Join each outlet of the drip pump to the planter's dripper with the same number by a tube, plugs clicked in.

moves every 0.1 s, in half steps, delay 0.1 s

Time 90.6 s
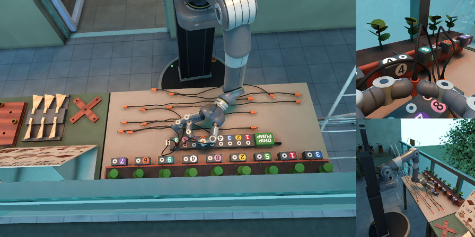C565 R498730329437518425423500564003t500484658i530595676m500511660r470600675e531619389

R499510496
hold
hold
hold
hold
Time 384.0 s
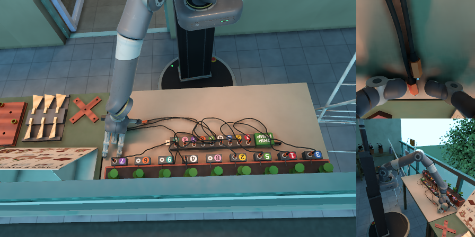C565 R406749349465594498497497400022t500476657i530627655m500522660r470625656e467610403

R500500500
Rt500504500m500495500
Rt500503500m500495500
Rt500503500m500495500
Rt500499500m500499500
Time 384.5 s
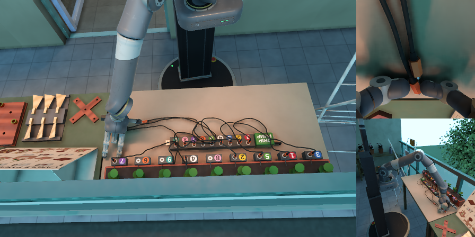C565 R406749349465594499498498400011t500481658i530626655m500515660r470625656e467609403

Rt500504497i500495505m500491495r500496503
R500500500t500511493i500493506m500482488r500493506
R500496500t500515491i500493506m500477484r500493506
R501490502i500493506m500479486r500492506
R501482502t500516491i500492506m500477485r500492506
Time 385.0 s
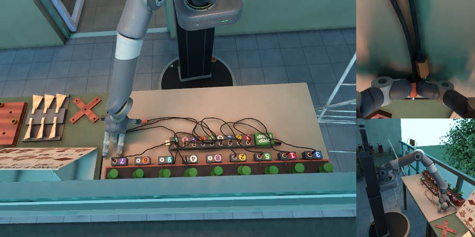C565 R406749349465594498498497400004t500483656i530623658m500511658r470620661e467609403

R504472501500502500500t500515492i500492506m500479487r500492506
R512458499496508499500t500511494i500492506m500483490r500492505
R518446499491514496500t500507496i500492505m500488493r500492505
R523442500482518494500t500506497i500492505m500489494r500492505
R527442501478524493500i500492505r500492505
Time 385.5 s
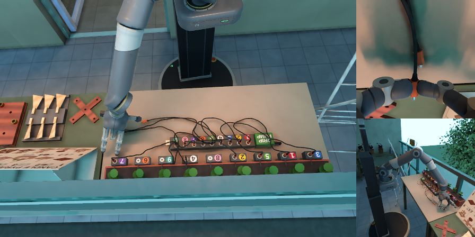C565 R409739349466594497492494401004t500484657i530612667m500511659r470607670e469601407

R530444503476526494500i500492505r500492504
R529446501474526494500t500507496i500492505m500488493
R527450501474524494500i500491504r500496502
R527452499473524492500i500494503r500496502
R527456499473524492500t500506497i500496502m500489494
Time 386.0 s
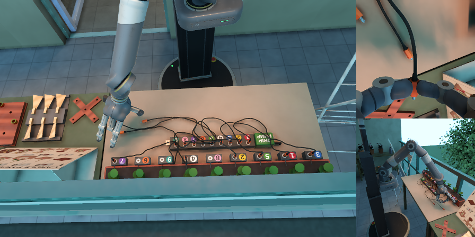C565 R417724349469593481468471410004t500484657i530599674m500511659r470597675e476586417

R527458499473522492500i500498501
R528460497471520493500t500508495m500487492r500499500
R527462493471520493500t500506497m500489494
R529466491471520493500t500507496m500488493
R530470488471520491500i500499500m500489493
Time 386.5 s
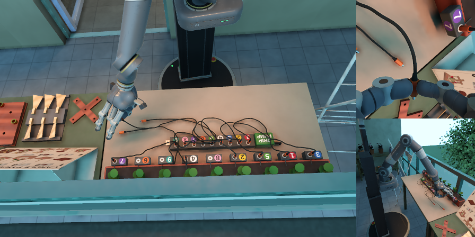C565 R424712347469588463448452430004t500484657i530595676m500511659r470594677e482576426

R531474486469520492500t500508495m500487492
R531478484469518492500t500508496r500499500
R532484479469516492500
R528492474468516490500
R525498471468516488500t500507496m500488493
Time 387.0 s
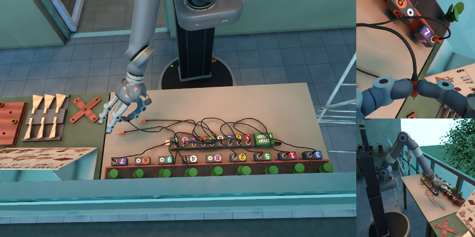C565 R433705343467576445432440457004t500484657i530594677m500511659r470593677e488572430

R521504470470514487500r500501500
R517508469470514487500m500489494
R512510466468514488500t500508495i500501500m500487492
R512512466467512486500t500510494m500484490
R508514469469512483500t500511493m500481488
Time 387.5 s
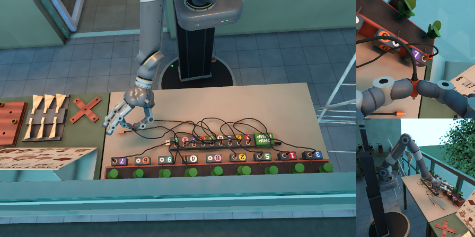C565 R438705333466561429421440487004t500484657i530594676m500511659r470594676e483576425

R507514469469512483500t500513492m500479486e465538470
R505516470469512483500t500514491m500477484e465542468
R505516470469510483500t500515490m500476483e461546471
R503516472469510483500t500517490m500474482e458548474
R501516473470512481500t500515491i500499500m500476484
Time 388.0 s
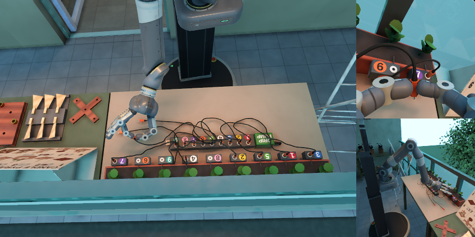C565 R440709325465546418413453510004t500484657i530595676m500511659r470594676e473587418

R501516473472512478500m500477485
R502518475472510478500m500476484
R500516475472510480500m500477484
R500516475472512478500t500512493i500499500m500481488r500499501
R502516475474512478500t500509495i500498501m500485491r500497501
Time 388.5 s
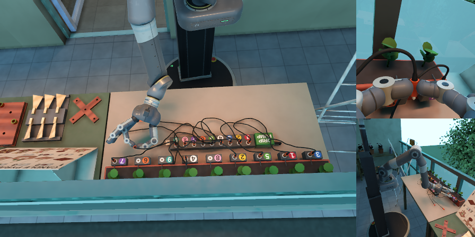C565 R440713317463528411408479532003t500484657i530594677m500511660r470594676e462601412

R501516473479510483500t500508496i500499501m500486493r500498500
R501516473484506488500i500501500r500500499
R501514479490504492500r500502499
R500510485
R502504491
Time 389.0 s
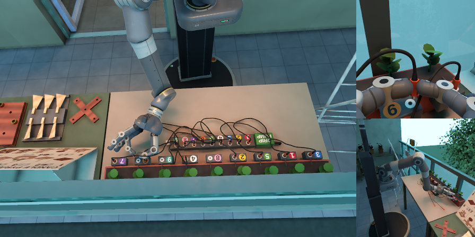C565 R440717309459517411409499542003t500484658i530593677m500511660r470593677e456614408

R501500498
hold
hold
R499508498495500503500
R499516498487500505500
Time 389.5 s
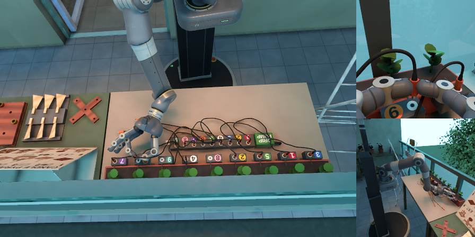C565 R441718308459517411409500542003t500484658i530593677m500511661r470594676e456615407

R500522500483500506500t500510495i500501499m500485491r500501500
R500520500483500506500i500501500m500486491
R502516499489500505500t500509495m500486492
R502512499
R500508500
